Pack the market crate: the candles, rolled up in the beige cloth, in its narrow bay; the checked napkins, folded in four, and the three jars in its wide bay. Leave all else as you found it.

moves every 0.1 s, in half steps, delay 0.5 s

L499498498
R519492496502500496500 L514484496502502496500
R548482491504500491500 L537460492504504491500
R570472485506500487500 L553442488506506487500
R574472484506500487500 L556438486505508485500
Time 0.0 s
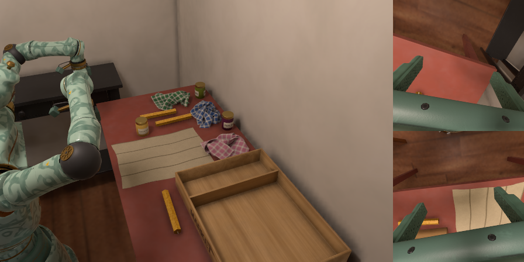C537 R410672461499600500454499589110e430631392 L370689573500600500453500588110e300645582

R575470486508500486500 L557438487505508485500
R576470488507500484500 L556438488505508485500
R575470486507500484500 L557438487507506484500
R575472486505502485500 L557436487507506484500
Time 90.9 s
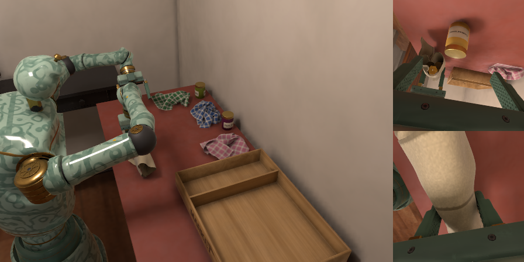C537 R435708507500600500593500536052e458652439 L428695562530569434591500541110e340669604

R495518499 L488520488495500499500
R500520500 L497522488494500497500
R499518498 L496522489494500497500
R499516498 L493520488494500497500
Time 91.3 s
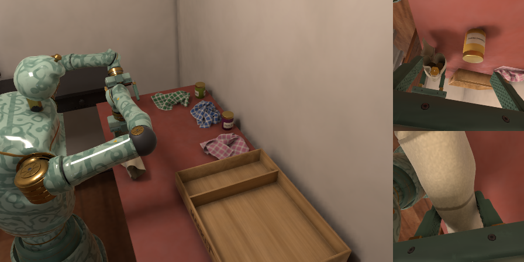C537 R426708505500600500593500536052e458653439 L417695559532570436590499544110e330668603

R504516500 L494518490
R515512505
R523508507
R526506508
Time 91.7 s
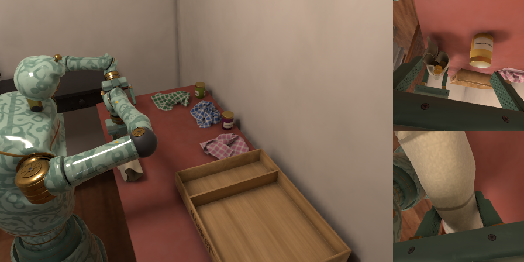C537 R425712504500600500593500536052e458656440 L414700556533566433590500544110e325669602

R526506508
R524504509
R524506509
R524508509
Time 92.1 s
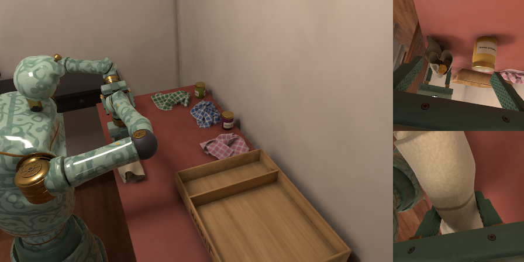C537 R428715505500600500593500536052e458658440 L414702555534565432590500544110e323669601

R524510509
R521510508
R520510507
R520512507
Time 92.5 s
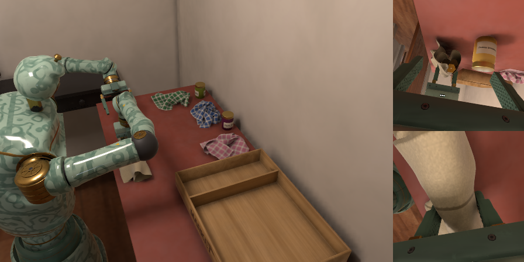C537 R433717507500600500593500536052e458658440 L414702555534565432590500544110e323669601

R517510506
hold
hold
hold
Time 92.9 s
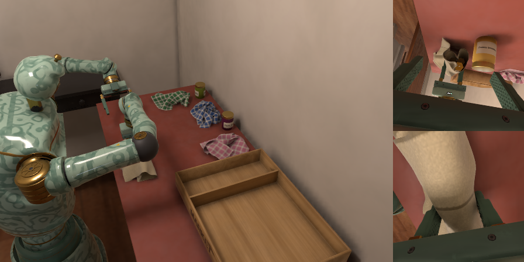C537 R437719509500600500593500536052e459659440 L414702555534565432590500544110e323669601

hold
R505502501
R509508504
R512510505
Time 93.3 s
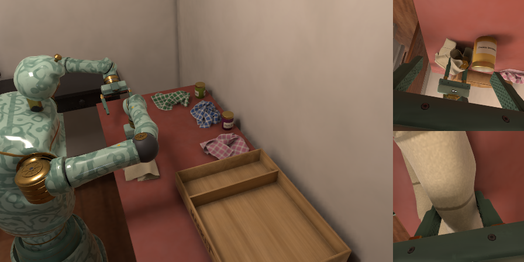C537 R440721510500600500593500536052e459661440 L414702555534565432590500544110e323669601

R512510505
R508508502
R503506501
R500504500
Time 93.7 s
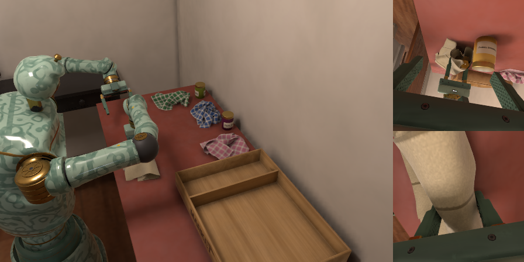C537 R441722510500600500593500536052e459661440 L414702555534565432590500544110e323669601

R500504500
R500504500
R499504498
R499504498
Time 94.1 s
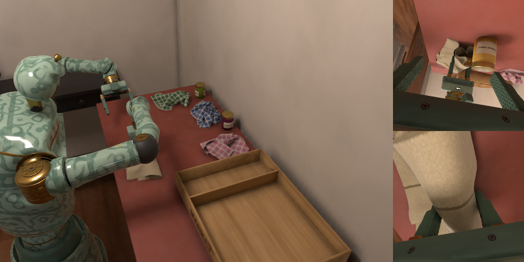C537 R443724511500600500593500536052e459662441 L414702555534565432590500544110e323669601

hold
hold
hold
hold
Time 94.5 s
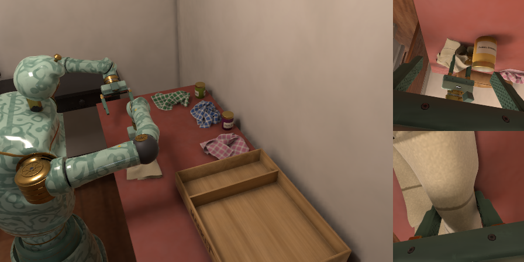C537 R443725511500600500593500535052e459663441 L414702555534565432590500544110e323669601

R498502501500500500512
hold
hold
R499498498
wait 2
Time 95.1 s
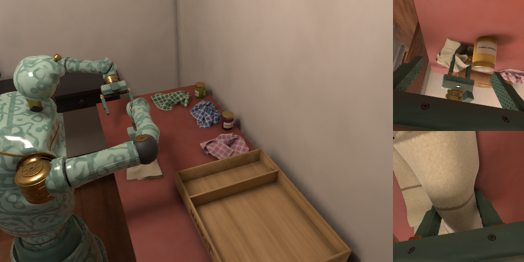C537 R443725511500600500594500535052e459663441 L414702555534565432590500544110e323669601

hold
hold
R500484500
R500468500
R499460498
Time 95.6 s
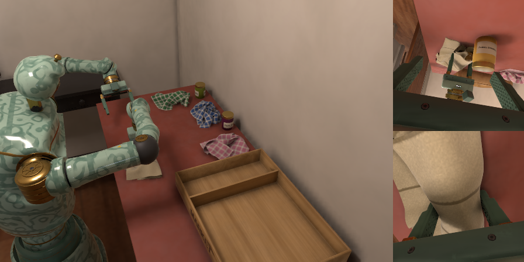C537 R443726511500600500593500535064e459663441 L414702555534565432590500544110e323669601

R499460498
R500460500
R500460500
R497460499
R499462494
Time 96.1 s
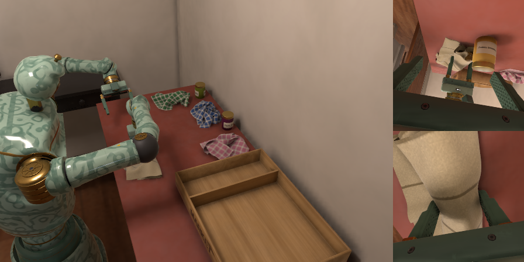C537 R443721511500600500593500536064e458660441 L414702555534565432590500544110e323669601

R499470466
R497476432
R496480414e522496422
R495480412
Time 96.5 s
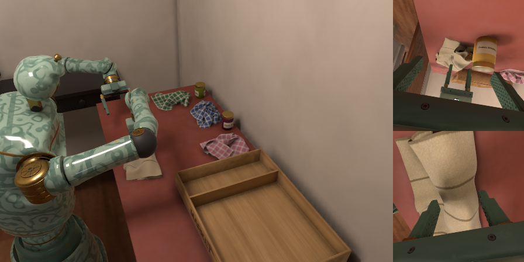C537 R443713511500600500593500536064e458655440 L414702555534565432590500544110e323669601

R494482415 L500500500
R493482413
R495482412
R495482417
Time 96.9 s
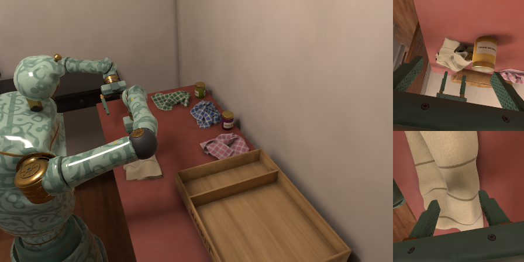C537 R443707500501600501593499536064e460652430 L414702555534565432590500544110e323669601

R496488446
hold
hold
R500500500
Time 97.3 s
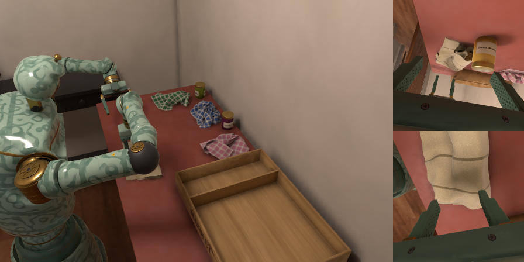C537 R442704485501600501593499536064e462651417 L414702555534565432590500544110e324669601

hold
hold
hold
R499500498
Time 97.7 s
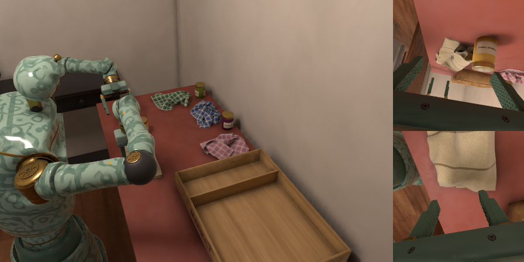C537 R441702476501600500593499536064e461650406 L414702555534565432590500544110e324669601

R501500497
hold
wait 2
R494504501500500500492 L499496482510502506493
R489508504 L500494468523504512500
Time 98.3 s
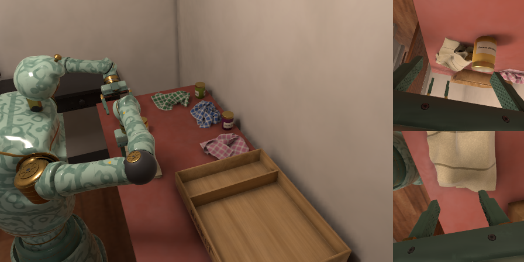C537 R441702476501600500593499536064e461650406 L414702555534565432590500544110e324669601

R487510505501500502492 L500494461531504514493
R489510504 L500492461531504514500
R487512505500500500492 L500492461531504514493e568484509
R486512504 L500492461531504514500
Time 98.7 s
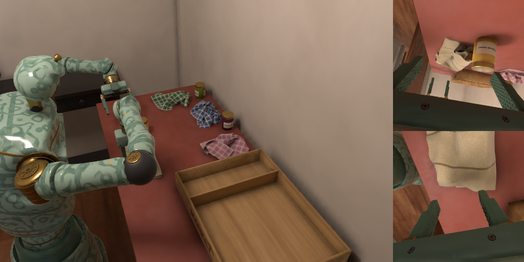C537 R441702476501600500593499536061e461650406 L414702555534565432590500544110e324669601

R486512504 L499492463530504515493
R489510504 L500494461530504515500
R489512504 L508510454531502514493
R490514503 L517528446533502513500
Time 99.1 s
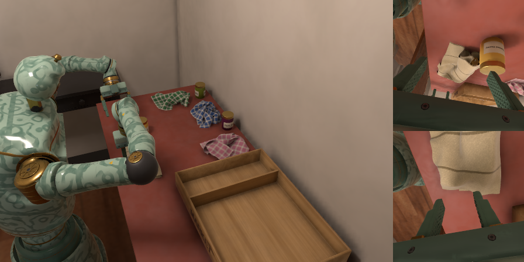C537 R439705477500600500593500536039e462651407 L414701547524581447591500541091e333669603

R492516502 L522536443533504513493
R492516502 L522536443533504513500
R491514501 L522536443533504513493
R491516501 L520540447530502512500
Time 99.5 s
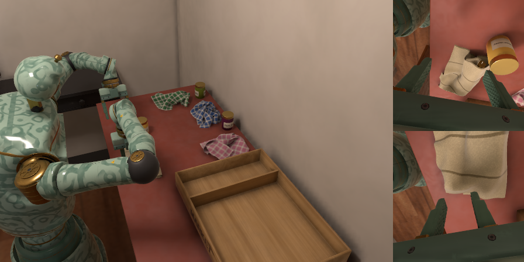C537 R437707478500600500593500536040e462653410 L414700539514593466592500539077e349664603

R494528501 L514552464518502508493
R496538500 L506562487
R497526502 L500544500499500498493
L498518501
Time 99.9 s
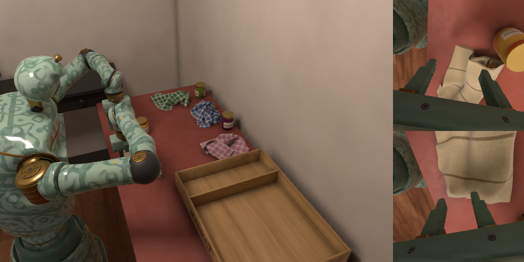C537 R435711478500600500593500536040e463655412 L419708526503600492593500536063e381655593

R499500498 L497500499499500498493
hold
L500498500500500500493
hold
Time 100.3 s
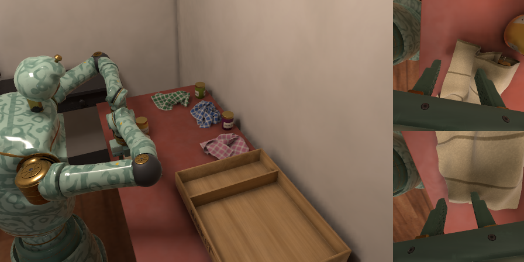C537 R434717479500600500593500536040e463658413 L422719522500600501593500536049e391657586

R498498501 L499500498500500500493
hold
hold
hold
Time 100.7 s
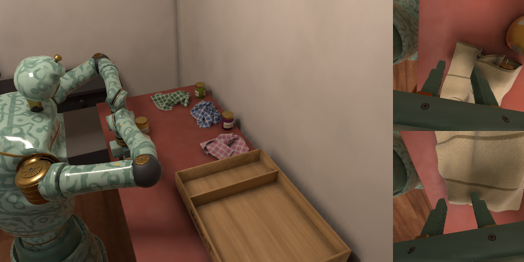C537 R434717479500600500593500536040e464659413 L421719522501600500593499536035e390659587

R497510502500500500492 L497510499
R493520504 L495524499
R494526506500500500496 L495530499
R494524506 L495528499
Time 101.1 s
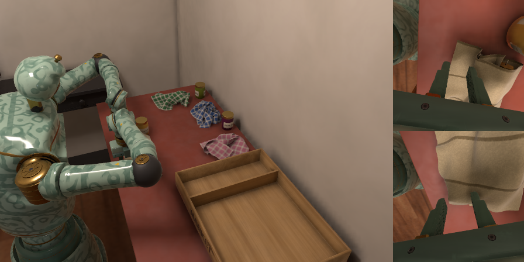C537 R434717479500600500593500536040e464659413 L421719522500600500593500536028e391659587

R497524502 L503518501
R498524501 L509510504
R500518500 L509506504
R499510498 L503504501
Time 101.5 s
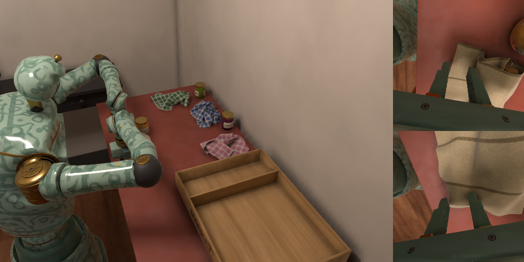C537 R433721480500600500593500536028e464661414 L421724522500600500593500536028e391662587

R499506498 L499504498
R500506500 L499504498
R500504500
hold
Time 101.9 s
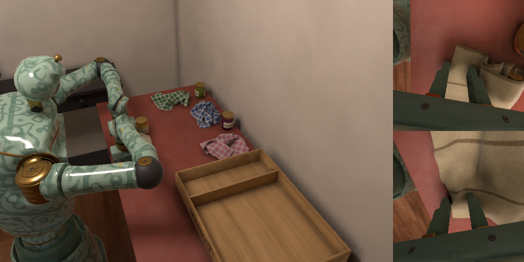C537 R433726480500600500594500535028e464664415 L422727522500600500593500536028e391664587

hold
hold
hold
R500502500500500500497 L500500500500500500497
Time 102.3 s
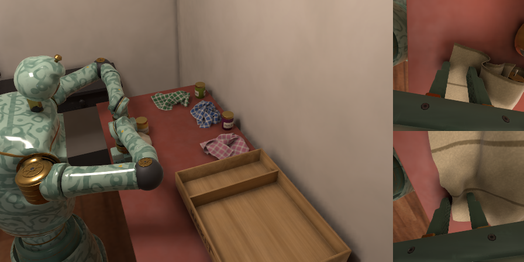C537 R433727480500600500594500535028e464665415 L422727522500600500593500536028e391664587

R503502501 L503500501
R503502501500500500497 L504500502500500500497
R503502501 L504500502
R503502501500500500497 L504500502500500500497
R504502502 L505500501
R505502501500500500497 L504500500500500500497
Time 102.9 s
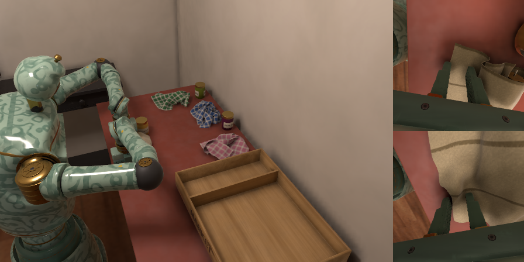C537 R433727480500600500594500535025e464665415 L422727522500600500593500536025e391664587

L503500501
R502502499500500500497 L503500501500500500497
hold
R500502500500500500497 L500500500500500500497
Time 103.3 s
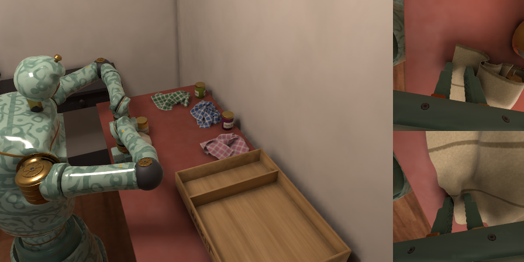C537 R434727480500600500594500535019e464665415 L423727523500600500593500536020e391665587

hold
R500502500500500500497 L500500500500500500497
hold
R500502500500500500497 L499500498500500500497
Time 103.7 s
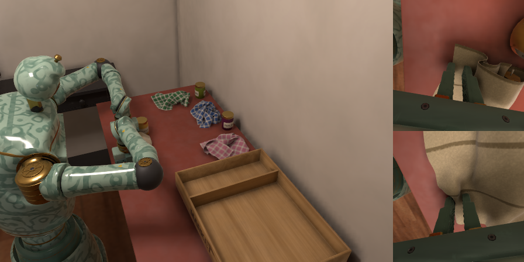C537 R434727481500600500593500536014e464665415 L424727523500600500593500536014e392665587

hold
R500502500500500500497
hold
hold
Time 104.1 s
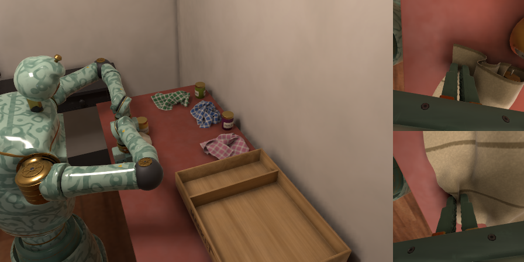C537 R434726481500600500593500536009e464665415 L424727523500600500593500536006e392665587

hold
L500502500
R500502500500500500504
hold
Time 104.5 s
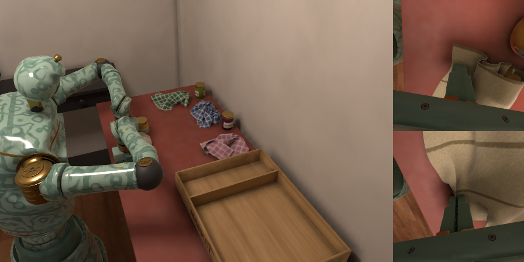C537 R434726481500600500593500536002e464664415 L424727523500600500593500536000e392665587

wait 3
L495502499
L486502496
L483504494
L483504494
L483504494500500500500
L483504494
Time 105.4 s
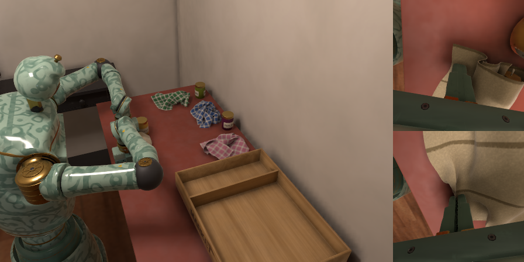C537 R434726481500600500593500536002e464665415 L424727523500600500593500536000e392665587

L483504494
L484502493
L491498496
L497490499
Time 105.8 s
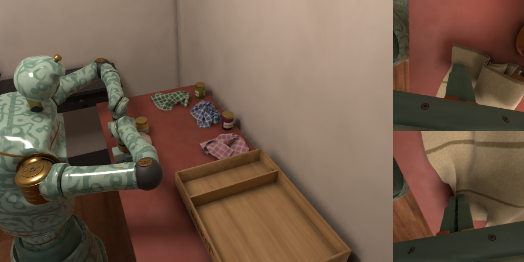C537 R434726481500600500593500536002e464665415 L421727522500600500593500536000e391664587

L503484501
L504484502
L503490501
hold
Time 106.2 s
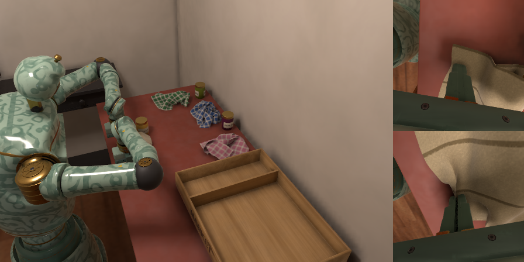C537 R434726481500600500593500536002e464665415 L418727520500600500593500536000e391664587

hold
hold
L504498502500500500540
L506498503500500500540
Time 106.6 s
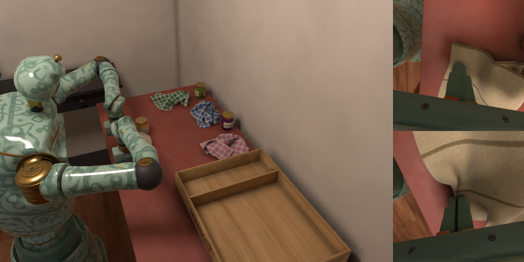C537 R434726481500600500593500536002e464664415 L418725521500600500593500536000e391662587

L509498504500500500530
L508498502
hold
hold
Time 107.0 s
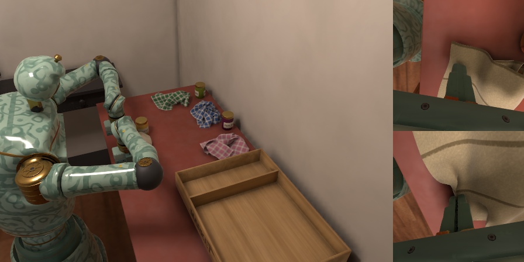C537 R434726481500600500593500536002e464664415 L419724521500600500593500536012e391662587

L500498500
hold
L500500500
L498504501
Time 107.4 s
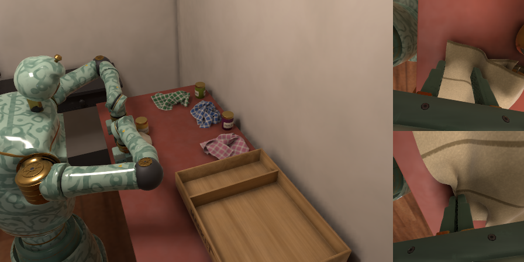C537 R434726481500600500593500536002e464664415 L420724521500600500593500536042e391662587

L497510499
L497512499
L496512498
L497512499
L500510500
L500506500
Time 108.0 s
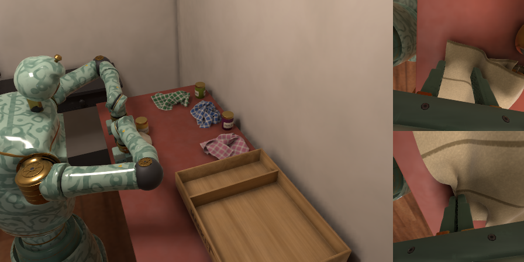C537 R434726481500600500593500536002e464664415 L420725522500600500593500536042e391662587

hold
hold
L500504500500500500497
L503504501500500500508
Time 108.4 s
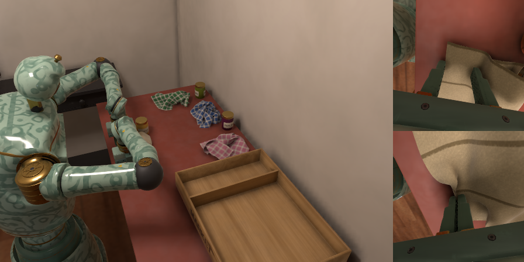C537 R434726481500600500593500536002e464664415 L420727521500600500593500536043e391664587

L504504502500500500497
L504504502
L504504502500500500497
L505504501
L505504501500500500497
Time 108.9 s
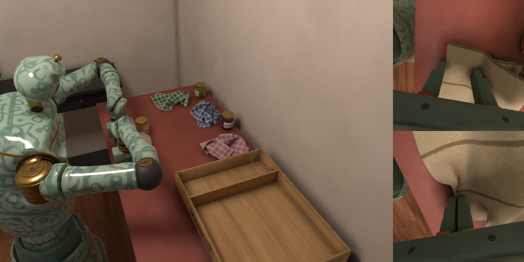C537 R434726481500600500593500536002e464665415 L420727521500600500593500536040e391664587

hold
L504504502499500498497
L504504502
L504504502500500500497
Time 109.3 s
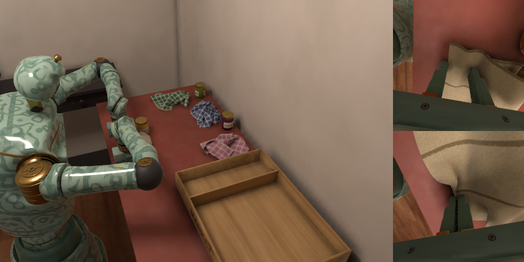C537 R434726481500600500593500536002e464665415 L421727522500600500593500536034e391664587

L504504502
L504504502502500499497
L504504502
L504504502500500500497
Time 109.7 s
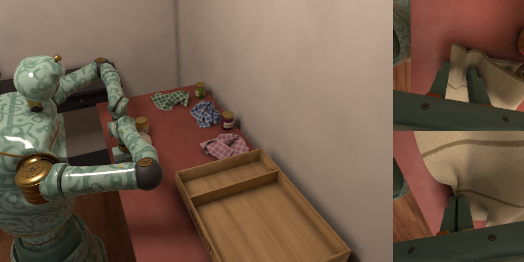C537 R434726481500600500593500536002e464665415 L421727522500600500593500536028e391664587

hold
L503504501500500500497
hold
L501504502500500500497
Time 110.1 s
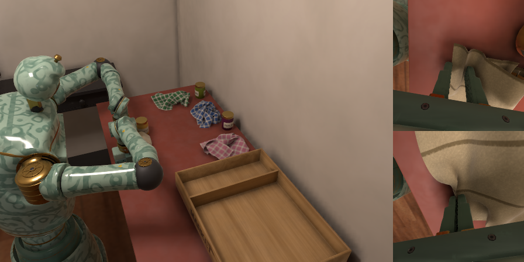C537 R434726481500600500593500536002e464665415 L422727522500600500593500536022e391664587

hold
L500504500500500500497
L500504500500500500495
hold
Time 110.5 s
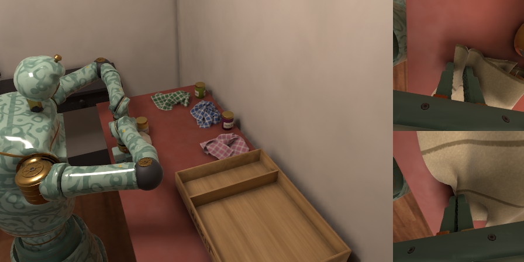C537 R434726481500600500593500536002e464665415 L422727522500600500593500536016e391664587

L500504500500500500497
hold
L500504500500500500497
hold
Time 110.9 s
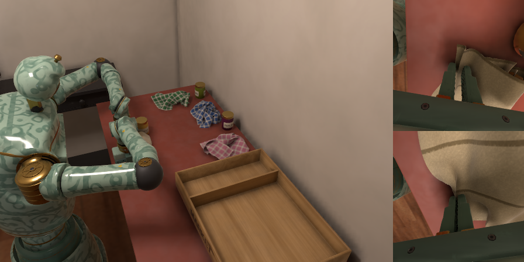C537 R434726481500600500593500536002e464665415 L423727522500600500593500536008e391664587

hold
R498472497 L491474496500500500504
R498446492 L484446493
R497438490 L484436493
